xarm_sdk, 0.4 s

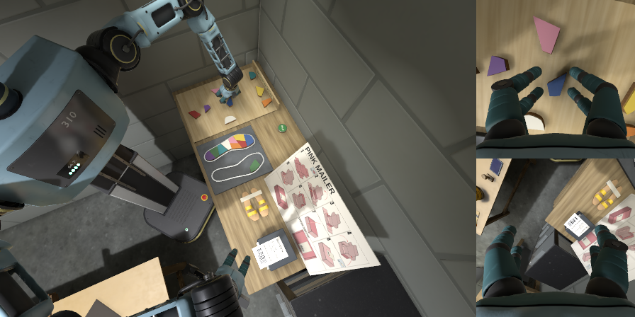R 552 -113 358, 0 0 -100, 0 100 0, 112, tips 19 -66 131, 19 66 131, -19 66 131, -19 -66 131. L 160 564 59, -29 17 -94, 51 86 0, 40, tips 19 28 131, 19 -28 131, -19 -28 131, -19 28 131. Base. Camera 561 -11 975, -20 30 -93, 89 45 -5
right.set_servo_cartesian([551.7, -112.6, 357.8, -179.9, -0.1, 180.0])
right.set_gripper_position(850)
right.move_thumb(18.6, -65.9, 131.2)
right.move_index(18.6, 65.7, 131.2)
right.move_middle(-18.6, 65.7, 131.2)
right.move_ring(-18.6, -65.7, 131.2)
left.set_servo_cartesian([159.7, 563.6, 59.2, -179.9, -19.9, 149.6])
left.set_gripper_position(301)
left.move_thumb(18.6, 27.8, 131.1)
left.move_index(18.6, -28.0, 131.1)
left.move_middle(-18.6, -28.1, 130.7)
left.move_ring(-18.6, 27.8, 130.7)
base.move(0.0, 0.0, 0.0)

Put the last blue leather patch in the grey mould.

right.set_servo_cartesian([551.7, -112.4, 357.8, -180.0, -0.1, 180.0])
left.set_servo_cartesian([160.8, 563.1, 49.1, -180.1, -19.9, 149.6])
left.move_thumb(18.6, 27.5, 131.0)
left.move_index(18.6, -27.9, 131.1)
left.move_middle(-18.6, -28.3, 130.7)
left.move_ring(-18.6, 28.1, 130.7)
base.move(0.1, -0.1, 0.0)
